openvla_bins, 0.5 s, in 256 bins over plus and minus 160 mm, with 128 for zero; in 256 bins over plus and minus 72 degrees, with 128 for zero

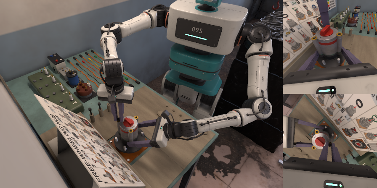R -97 102 796, -1 73 68, -99 -11 10, 14. L -33 185 847, -83 20 51, 27 -65 70, 95. Base. Camera 1602, 1 -73 -68

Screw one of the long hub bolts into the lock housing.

127 128 128 127 202 197 14 128 128 128 128 128 128 171 128 128 128
